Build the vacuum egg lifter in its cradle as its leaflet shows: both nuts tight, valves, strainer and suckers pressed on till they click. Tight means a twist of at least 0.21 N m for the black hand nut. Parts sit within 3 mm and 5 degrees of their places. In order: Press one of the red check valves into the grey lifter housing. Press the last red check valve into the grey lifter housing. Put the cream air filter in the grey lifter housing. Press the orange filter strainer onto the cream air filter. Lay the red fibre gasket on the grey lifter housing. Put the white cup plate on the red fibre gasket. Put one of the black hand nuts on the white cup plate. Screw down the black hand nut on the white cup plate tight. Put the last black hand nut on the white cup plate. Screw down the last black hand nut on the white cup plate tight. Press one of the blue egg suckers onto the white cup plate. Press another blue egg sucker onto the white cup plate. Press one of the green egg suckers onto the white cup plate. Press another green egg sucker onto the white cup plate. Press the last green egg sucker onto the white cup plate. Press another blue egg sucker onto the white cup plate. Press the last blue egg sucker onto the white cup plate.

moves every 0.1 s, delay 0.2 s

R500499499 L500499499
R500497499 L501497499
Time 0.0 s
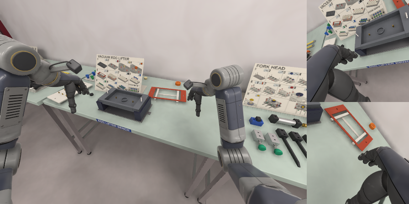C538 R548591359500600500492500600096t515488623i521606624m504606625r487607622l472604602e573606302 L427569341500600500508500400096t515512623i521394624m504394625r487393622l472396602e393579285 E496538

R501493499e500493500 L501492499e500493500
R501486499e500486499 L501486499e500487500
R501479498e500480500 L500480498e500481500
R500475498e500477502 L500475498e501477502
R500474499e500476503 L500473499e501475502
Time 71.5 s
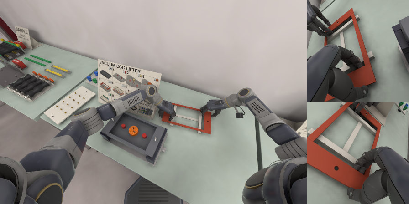C552 R588660350500600500404500528038t515521624i523573626m507574625r490540557l479540552e612593272 L519660346500600500401500516038t515479624i523427626m506424625r490459558l479459553e435600304 E500552

R500485499 L499485499
R500490499 L499490499t502491498r500499499
hold
hold
R499499499
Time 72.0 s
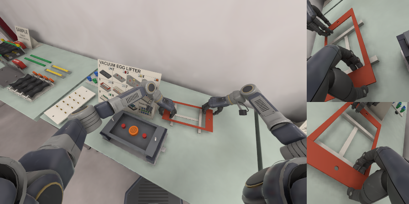C552 R588654350500600500404500528038t515521624i523573626m507574625r490542556l478541551e614591271 L519654346500600500401500516038t515479624i523427626m506424625r490458557l478458551e434598305 E500552

R500497498 L499497498
R505485495 L504485495e500491505
R510471491 L510472492
R511463486500501500500e512485486 L510464488500501500500
R507461481500502500500e514483482 L507462485500502500500
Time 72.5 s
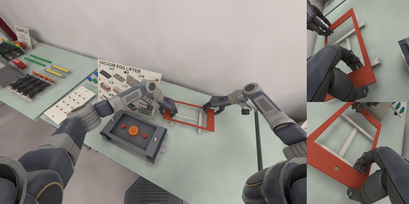C552 R590650349500600500404500528038t515521624i523573626m507574625r490542556l478541551e615590270 L521650345500600500401500516038t515479624i523427626m506424625r490458556l478458551e434597305 E500552

R499462478500502500500 L498462483
R491464476 L490464480500502500500
R481468475500501500500 L481469479e479492498
R474474474500502500500 L474475478500501500500e474494495
R468481474 L468481478500502500500e471499490
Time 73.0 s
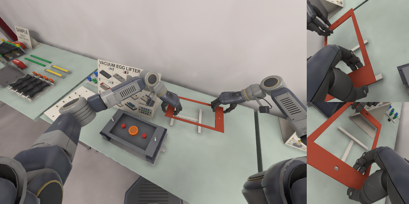C552 R588629338500600501405500531038t515521624i523573626m507574625r490542556l478541551e622582256 L519629335500600501402500519038t515479624i523427626m506424625r490458556l478458551e427590307 E500552

R465486475499502500500 L464486480e471501487
R462490477 L462490482499502500500e470503483
R461493479500502500500 L461494483499502500500e470504481
R460496480e500501496 L460497484
R459498481500501501500e500501500 L459498485499502500500
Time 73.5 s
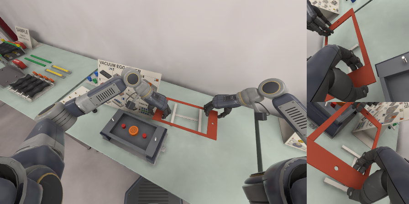C552 R572623326501600500406501534038t515521624i523573626m507574625r490542556l478541551e623582249 L503623326501600501402501522038t515479624i523427626m506424625r490458556l478458551e413590301 E500552

R458499483500502501500e499501505 L459499487
R458501484500502500500 L459501488500502501500
R457502485500502500500 L458503489500502501500
R457503487 L458504491
R457505488500501500500 L458504492500502500500e481502471
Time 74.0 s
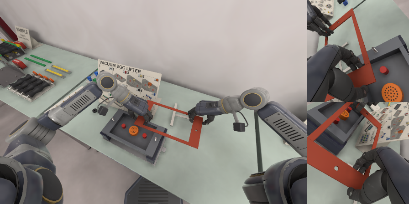C552 R551622317501600500407501537038t515521624i523573626m507574625r490542556l478541551e623582250 L481622319501600501403501525038t515479624i523427626m506424625r490458556l478458551e398593287 E500552

R457506489500502500500 L457505494
R456506491 L457506496500502501500
R456507493500501501500e485507538 L458507498499502501500
R457508497500502501500 L458508501
R458508500 L459508504500501500500
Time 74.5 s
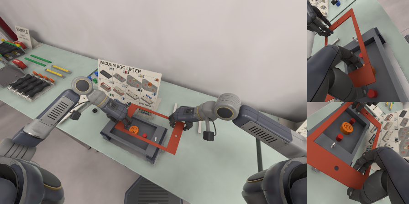C552 R525626312501600500408501540038t515521624i523573626m507574625r490542556l478541551e618586268 L456626316501600500404501529038t515479624i523427626m506424625r490458556l478458551e388596268 E500552

R461508504 L462508506e492494489
R467507507 L467507508
R480504505 L481504505
R493502501 L494500501
hold
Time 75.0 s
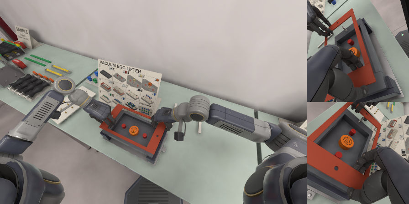C552 R508629313500600500409500541038t515521624i524573626m507574625r490542556l478541551e608591283 L439630318502600500405501530038t515479624i523427626m506424625r490458556l478458551e385594261 E500552

hold
R502505497 L502505499
R502510496500501500500 L503510499500501501500
R501511498 L502510499
R501508498 L501508499
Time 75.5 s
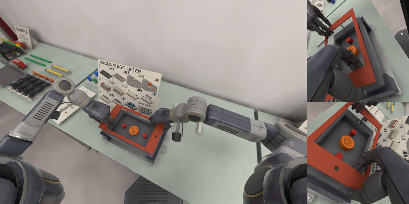C552 R507632313500600500409500541038t515521624i523573626m507574625r490542556l478541551e606592284 L438632318501600500405501530038t515479624i523427626m506424625r490458556l478458551e385595261 E500552

R501507499 L500507498
R500505499 L500505498
R500503499 L500503499
hold
hold
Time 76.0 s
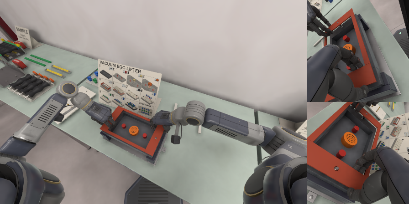C552 R508636313500600500409500542038t515520624i523573626m507573625r490542556l478541551e606595282 L439636318500600500405500531038t515479624i523427626m506425625r490458556l478458551e386597261 E500552

hold
hold
R501499498
R502499498 L501498499
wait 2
L501499498
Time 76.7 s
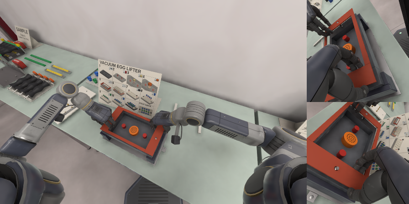C552 R508636313500600500409500542038t515521624i523573626m507574625r490542556l478541551e606595282 L439636318500600500405500531038t515479624i523427626m506425625r490458556l478458551e386597261 E500552

hold
R502500499 L501500499
R502505499 L501504499
R501510499 L501509498
R501511499 L501511499
R502511499 L501510499
R502508499e501500499 L501508499
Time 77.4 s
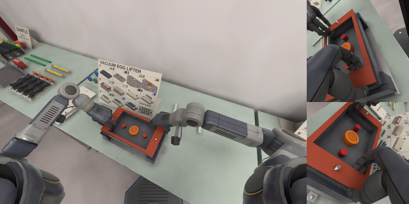C552 R508639313500600500409500542038t515520624i523573626m507573625r490542556l478541551e606596281 L439638318500600500405500531038t515479624i523427626m506425625r490458556l478458551e387598260 E500552

R501505498 L501505499
R501503498 L501502499
R502502499t501507499i500495499m499496499 L501501499t501493499i500505499r500499500
Rt500502500i500498500m500499500 Lt500498500i500502500m500501500
Rt500499500i500501500m500501500 Lt500501500i500499500m500499500r500501500
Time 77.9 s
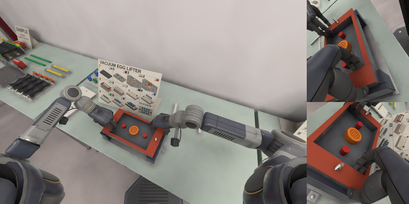C552 R508642313500600500409500542038t515521624i523573626m507573625r490542556l478541551e606596280 L439642318500600500405500531038t515480624i523428626m506425625r490458556l478458551e388599260 E500552

Rt500498500i500502500m500502500 Lt500502500i500497500m500497500r500501500
Rt500497500i500503500m500503500 L500500499t500503500i500496500m500496500
R501501499t500495500i500504500m500504500 Lt500504500i500496500m500495500
Rt500494500i500506500m500507500r500500503l500499501 Lt500505500i500494500r500500503l500501504
Rm500505500r500499504l501498505 Lr500501504l500501503
Ri500502500m500502500r500498507l500499504 Lr500501507l501502506
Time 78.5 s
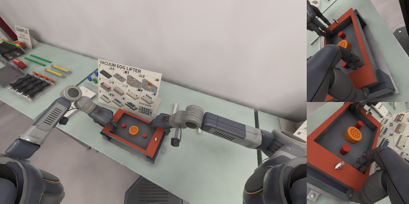C552 R508642313500600500409500542048t515516625i524578626m507578625r490542556l478541551e606596280 L439642318500600500405500531048t515484624i524423626m506420625r490458556l478458551e388599260 E500552

Rm500499500l500499503 Ll500501503
Rr500501503l500500502 Lr500500504l500500503
Rr500500502 Ll500500502
Rr500500502l501500502 Lr500500502
hold
Rl500500502 Ll501500501
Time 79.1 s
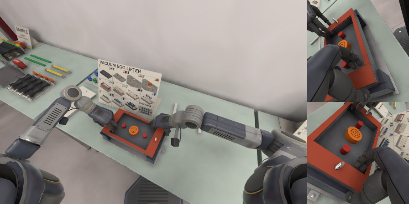C552 R508642313500600500409500542054t515513625i524582626m506581625r490541564l478540557e606596280 L439642318500600500405500531053t515487624i524419626m506419625r490459565l478460558e388599260 E500552

R500498499 L501497499
R500490499 L501486499500499500500e496493502
R500480501 L502476499500497500500e494490502
R499476512 L503475500500490500500
R496477524 L505480501500484500500
R494482533500501500500 L506483502500481500500
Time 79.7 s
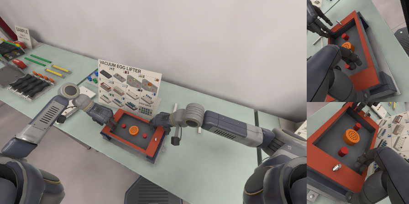C552 R508638313500600500409500542054t515513625i524582626m506581625r490541566l478539559e606595281 L439637318500600500404500529053t515487624i524419626m506419625r490459566l479461559e386597260 E500552

R493488537 L507484503500481500500
R494494534500501500500 L508484503500481500500
R496496527501501500500e490492514 L510485503500482500500e498499495
R498498514e495495508 L512485503500483499500e498497498
R500499504 L511486503501486500500
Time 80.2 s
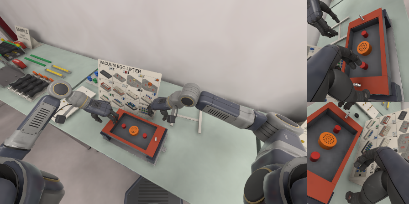C552 R504630332501600499410501543054t515513625i524581626m506581625r490541566l478540559e600588294 L443626320500600500400500492053t515487624i524419626m506419625r490459566l479461559e386597255 E500552

L507491501501492500500
L503496500
hold
L500500499500500500500
hold
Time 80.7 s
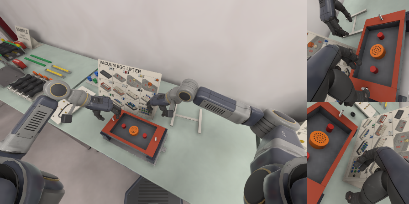C552 R504629335500600500410500544054t515513625i524581626m506581625r490541566l478540559e599588295 L447622322500600501403501475053t515487624i524419626m506419625r490459566l479461559e385597256 E500552

Rt500497500i499503500m499495498
Rt500490501i497511501m499482489
Rt500482500i495517500m499469472
Rt500480498i494517498m500470459
Rt500486497i494513497m501485466
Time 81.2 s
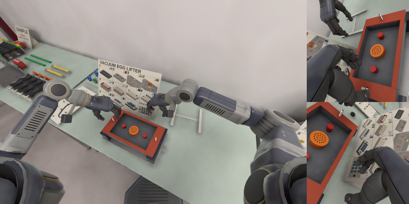C552 R504629334500600500410500544060t515502625i521593627m505560612r490541566l478540559e599588295 L447622322500600501403501475053t515487624i524419626m506419625r490459566l479461559e385597255 E500552

Rm501495480
Rm500499492
Rt500499500m500499496
hold
hold
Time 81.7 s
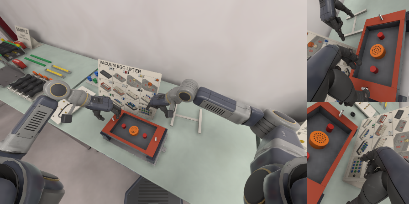C552 R504629334500600500410500544072t515488623i515606623m506544576r490541566l478540559e599588295 L447622322500600501403501475053t515487624i524419626m506419625r490459566l479461559e385597255 E500552

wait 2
Lt500504501i499496501m500506498
Lt500511501i496487501m499521488
Lt500519500i494480499m499533469
Lt500520498i494482497m500529456
Li495489497m501515466
hold
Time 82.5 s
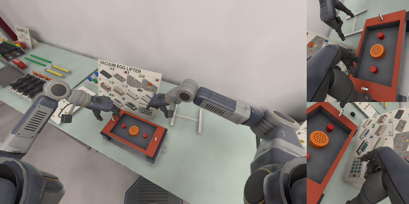C552 R504629334500600500410500544072t515488623i515606624m506544574r490541566l478540559e599588295 L447622322500600501403501475060t515499625i520405627m505442610r490459566l479461559e385597255 E500552

Lm500500494
hold
hold
hold
B500507500
B500519502
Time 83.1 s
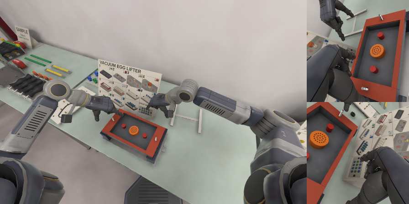C552 R504629334500600500410500544072t515488623i515606624m506544574r490541566l478540559e599588295 L447622322500600501403501475072t515512623i515394624m506456574r490459566l479461559e385597255 E500552

L498500499 B500533503
B499544504
B499551504
B499554505
B500552505
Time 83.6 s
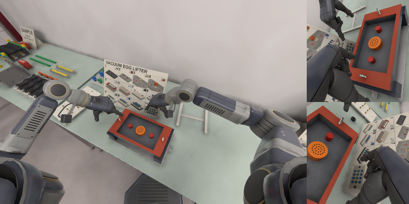C552 R503630334500600500410500544072t515488623i515606624m506544574r490541566l478540559e597588295 L446622322500600500403500475072t515512623i515394624m506456574r490459566l479461559e383597255 E500552

B500546504
B500536503
B499524502
B500511501
B503506501
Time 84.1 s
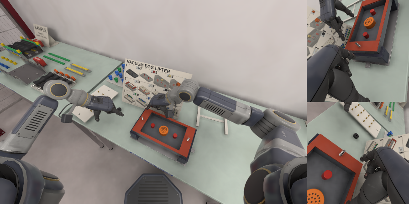C552 R505629335501600500410501544072t515488623i515606624m506544574r490541566l478540559e601588294 L447622322501600500403501475072t515512623i515394624m506456574r490459566l479461559e387597256 E500552

B508511501
B514521502
B519531503
B524539504
B528545505
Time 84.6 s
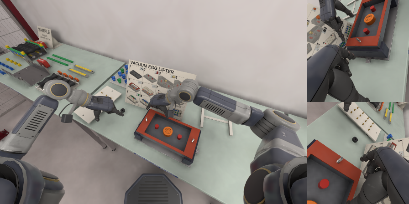C552 R503629335500600501410499544072t515488623i515606624m506544574r490541566l478540559e596588296 L446621322500600501403500475072t515512623i515394624m506456574r490459566l479461559e382597257 E500552

B532550505
B534554505
B535556506
B535556506
B535556506
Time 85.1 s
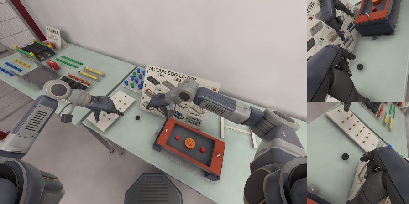C552 R504629335500600500410500544072t515488623i515606624m506544574r490541566l478540559e599588295 L447622322500600501403500475072t515512623i515394624m506456574r490459566l479461559e385597256 E500552

B533554506
B531550505
B528544504
B524538504
B519530503
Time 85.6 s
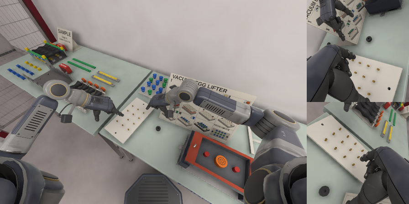C552 R504630334501600500410500544072t515488623i515606624m506544574r490541566l478540559e600588294 L447622322501600500403501475072t515512623i515394624m506456574r490459566l479461559e386597255 E500552

B514522502
B508513501
hold
hold
hold
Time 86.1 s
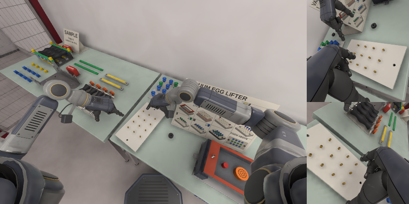C552 R505629334501600500410501544072t515488623i515606624m506544574r490541566l478540559e601588293 L447622321501600500403501475072t515512623i515394624m506456574r490459566l479461559e386597255 E500552

hold
hold
hold
hold
R501499498
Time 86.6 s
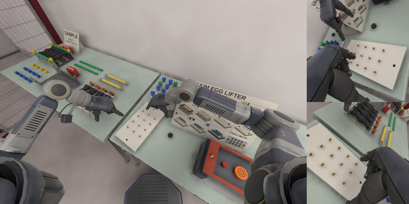C552 R504629335500600500410500544072t515488623i515606624m506544574r490541566l478540559e599588295 L447622322500600500403500475072t515512623i515394624m506456574r490459566l479461559e385597256 E500552

hold
hold
hold
hold
R499511506t500513502i500493502 L505506501500494500500t500488501i500507502
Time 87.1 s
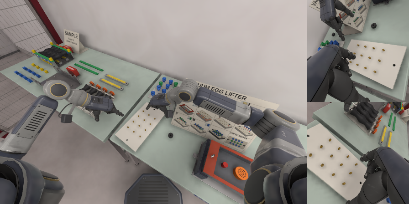C552 R504629334500600500410500544072t515488623i515606624m506544574r490541566l478540559e599588295 L447622322500600501403501475072t515512623i515394624m506456574r490459566l479461559e385597256 E500552

R498523512t500516500i500488502 L510512503500488500500t501484500i500512502
R498534515t500515496i500489501 L511515504500484500500t500486497i500511501
R497539516t500511491i500488495 L510515503500482500500t500489492i500512495
R498537513t501512484i500489489e490512500 L509515502500481500500t501488484i500511489
R499529509t501511487i501487483 L508515502501481500500t501490486i501513483
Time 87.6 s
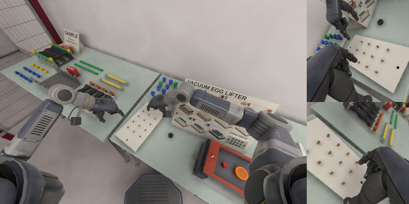C552 R503638339501600500410500543050t515504623i515594626m506544574r490541566l478540559e597592295 L450626323500600500408500461050t515497623i515406626m506456574r490459566l479461559e387601254 E500552

R500516504t501512491i501490487 L509515502501482500500t501489491i501510487
R500505500t501510497i502490493 L509515502500482500500t500490497i501510494
Rt501512499i501490499 L508515502500481500500t501488499i501510499
Rt501508500i502488500 L508516503500481501500i502512500e513514493
Ri500495500 L508516502500482501500i501505500e515514494
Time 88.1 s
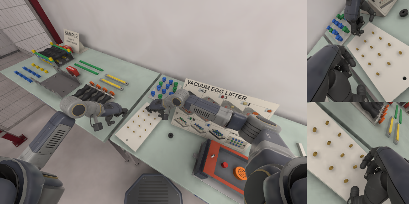C552 R502651344500600500410500543020t517523606i517573607m506544574r490541566l478540559e593596294 L455636325501600500430500429021t517477607i516427608m506456574r490459566l479461559e395611247 E500552

Ri500495500 L508516502501482500500t500497500i500505500e518516493
Rt499494500i500498500 L507516502501481500500t500504500i500502499e521518493
Rt500497499i501495498m500500498r500500498l501500499 L507516502500482501500t500503499i501505498m500500498r500500499l500500499
Rt500501500i500499500m501500500r500499501l501500501 L507518502500485501500t500498500i500501500m501500500r500501500l500500501
Rt500502499i500498499r500499500l501500500 L507519502500488500500t500499500i500502500l500501500
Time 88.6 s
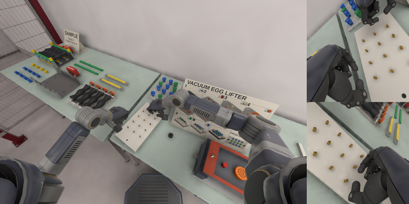C552 R502651344500600500410500544012t517527606i518564608m506544574r490541566l478540559e593596294 L459645327500600500459500409011t517472606i518436608m506457574r490459566l479461559e405619243 E500552

Rt500502500i500501501m500500501r500500501l500500501 L504512501500493500500t500498501i499499501m500500501r500500501l500500501
Ri500499500 Lt500499500i500501500
Rt500503499i500497499m500500498r500501498l500500499 Lt500498500i500499500
Rt500501500i500499500m500500501r499500500l500499500
Rt500501501i500502501m500500501r500500501
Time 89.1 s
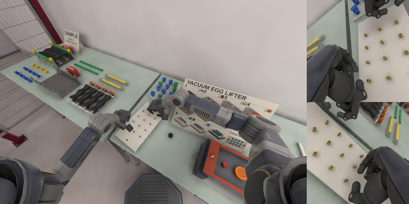C552 R502651344500600500410500544009t517529606i518562608m506543574r490540566l479539560e593596294 L461651328500600500473500404008t517470607i518438608m506457574r490460566l479461560e410622242 E500552

Rt500500501l500500501
R500504499i500501500 L500504499
R499511498 L499511498
R499517497 L499517497
R499519498500501501500 L499519497
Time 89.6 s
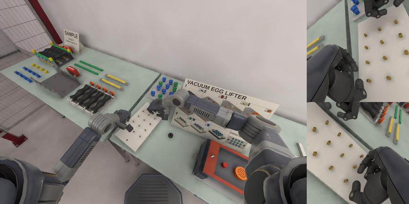C552 R502652344500600500410500544007t517531606i518563608m506543574r490540566l479539560e593597294 L461652328500600500473500404007t517469607i518437608m506457574r490460566l479461560e410622242 E500552

R500519499 L499519498
R500518499500500500500 L500518499
R500514499 L500514499
hold
L500501499
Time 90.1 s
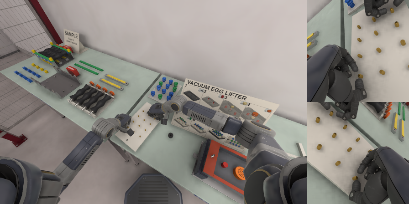C552 R502662343500600500410500544007t517531606i518563608m506543574r490540566l479539560e591602292 L460662328500600500472500404007t517469607i518437608m506457574r490460566l479461560e409622239 E500552

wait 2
Rt500505500i500496501 Lt500496500i500504501
hold
R501501499i500496500 Lt500496500i500504501
Rt500499500i500495500 Li500505500
Rt500497500
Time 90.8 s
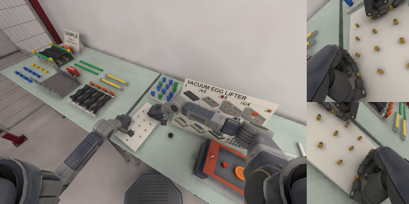C552 R502663344500600500410500544002t517534606i518560608m506543574r490540566l479539560e590602291 L460663328500600500473500404003t517466606i518440608m506457574r490460566l479461560e409622238 E500552

Ri500496501 Lt500503500i500505500
Ri500496500 Li500504500
Rt500501500i500501500 Lt501498499i501502499r500500499
Rt501507497i501495497m500500499r500500498l500500498 Lt502490495i502507495m500500498r500500497l500500498
Rt502514493i502489493m500500497r500500497 Lt502484491i503513491m500500497
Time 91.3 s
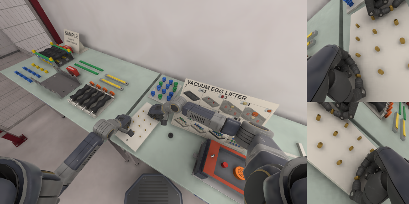C552 R502663344499600500410499544002t517532606i519554608m506543574r490540566l479539560e590602291 L460663328500600500473501404001t517467607i519445608m506457574r490460566l479461560e409622238 E500552

R501499498t502516491i503486491l501500497 L500499498t502484491i503514491m500500497r500500497l501500497
R501497498m500500497r500500497 L500497498t502484491i503515491m500500497r500500497
R500494498t502516491i502484490m500500497r500500497l501501497e502494504 L500494498m500500497r500500497l501499498
R501489499m500500497r500500497 L500489499m500500497r500500497l500500498
R501485499m500500497r500500497l500500498 L500485499i503515489m500500497r500500497l500500498
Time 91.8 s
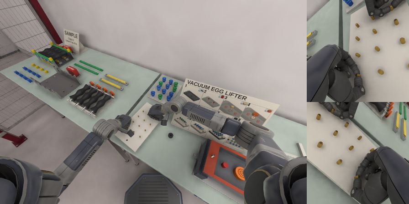C552 R502663343500600500410500544000t517536605i519554607m506543570r490540562l479539557e590602291 L460663328500600500472500404000t517464606i519446607m506456570r490460562l479461556e409622238 E500552

R501481499m500500497r500500497l500500498 L500481499
R500483499 L500484499m500500497r500499497l500499498
R500491499m500500497r499501498l500501498 L500491499
hold
Lm500499498r499499499l500499498
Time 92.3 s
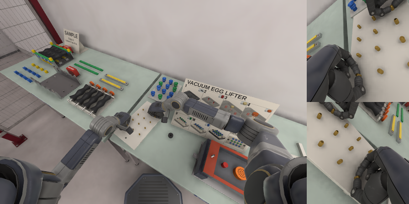C552 R502656343500600500410500544000t517536606i519554608m507544566r491540558l479540553e592599293 L460656328500600500473500404000t518464606i520446608m506456565r491459558l479460553e409622240 E500552

R500498499m500501498r500501499l500501499
hold
Lm500499499r500499499
Rr500501499
R500498499
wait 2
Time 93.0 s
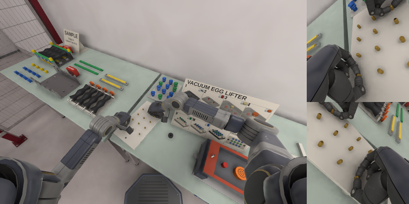C552 R502655343500600500410500544000t517536606i519554608m507545562r490542556l478542551e592599293 L460656328500600500473500404000t518464606i520446608m506455562r490458556l478458551e409622240 E500552

hold
R501483496500503500500 L500482500501503500500
R502466493501506500500 L500466502501506500500
R504457491502508500500e511488500 L501458503502509500500
R505456489502510501500e511487500 L502456504502511501500
R506455487502511501500 L503455504502511501500
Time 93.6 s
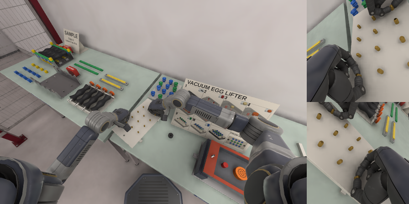C552 R502646342500600501413499549000t517536606i519554608m507545562r490543556l478542551e594597293 L460647329500600501467501406000t518464606i520446608m506455562r490458556l478458551e408621243 E500552

R507455486502511500500 L505455503502511500500
R510457483502511500500 L509456500502511500500
R513458480502511500500 L512458497503511501500
R518463476502511501500e513489494 L518462493503510501500
R522469472502510501500e516490489 L523469488502510500500
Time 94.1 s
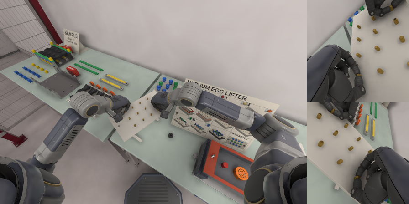C552 R508621333499600506426495567000t517536606i519554608m507545562r490543556l478542551e601590291 L464621330499600506446505416000t518464606i520446608m506455562r490458556l478458551e399611262 E500552

R526480471501508500500e518496481 L527480484501508500500
R525490474501505500500e518500476 L526490482501505500500
R515497484 L517497488
L506499495
hold
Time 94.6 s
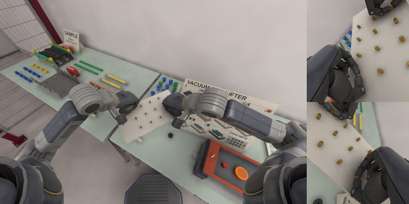C552 R519612322499600509436492576000t517536606i519553608m507545562r490543556l478542551e609588283 L475611324499600509436506423000t518464606i520446608m506455562r490458556l478458551e399606273 E500552

R497499499
hold
Rt503516491i504484488 B500500495
Lt502485491i503516488r500499500 B500500487
B500500477
